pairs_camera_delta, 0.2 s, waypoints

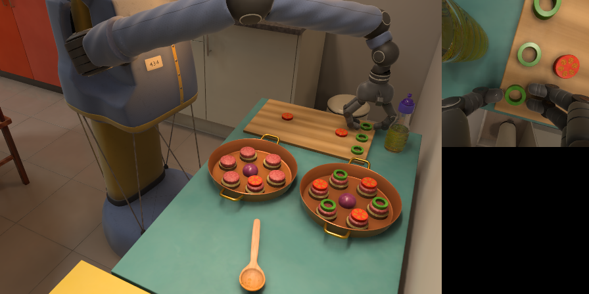R 492 -66 1305, 0 81 59, -97 -13 19, 41, tips 0 -33 158, 15 31 160, -15 31 160. Base. Camera 729, 0 -81 -59

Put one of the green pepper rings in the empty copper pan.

position x=+0 y=+0 z=+0 rotation rx=-0.1 ry=+0.0 rz=+0.0 grip=-10 thumb thumb_x=+0 thumb_y=+6 thumb_z=+0 index index_x=+0 index_y=-5 index_z=+0 middle middle_x=+0 middle_y=-5 middle_z=+0 | base forward=+0 left=+0 turn_left=+0.0
